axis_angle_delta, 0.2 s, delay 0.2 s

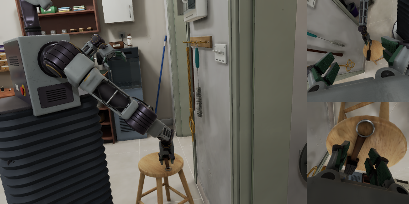R 601 -104 501, 27 38 -88, -81 58 1, 52. L 527 206 1079, 12 -74 -66, -90 20 -39, 112. Camera -259 -1145 1210, 59 77 -25, 77 -63 -9

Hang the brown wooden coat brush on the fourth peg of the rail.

right position: 0.5 0.6 -2.2; rotation: -0.50 0.87 0.06 0.1
left position: 0.0 0.0 0.0; rotation: 0.18 -0.98 -0.10 0.1
